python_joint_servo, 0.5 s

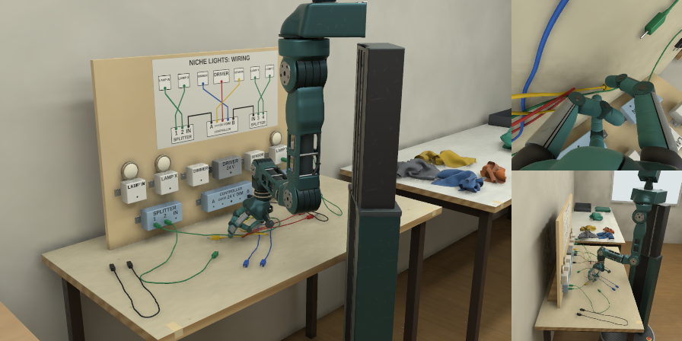R joints 64 -7 107 0 -101 -68, 287 -227 26, 64 5 -76, 76 5 64, 35, tips 0 30 106, 21 12 152, -21 12 153. Torso joints 763. Base. Camera 151 1479 735, 4 -96 -28, -100 -4 -1
arm.servo_j([1.122, -0.114, 1.870, 0.003, -1.757, -1.191])
arm.gripper.move(0.035)
arm.move_thumb(0.000, 0.030, 0.106)
arm.move_index(0.021, 0.012, 0.152)
arm.move_middle(-0.021, 0.012, 0.153)
torso.move(0.763)
base.move(0.000, 0.000, 0.000)

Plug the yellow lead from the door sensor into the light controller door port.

arm.servo_j([1.135, -0.113, 1.806, -0.001, -1.694, -1.197])
arm.gripper.move(0.034)
arm.move_index(0.020, 0.012, 0.152)
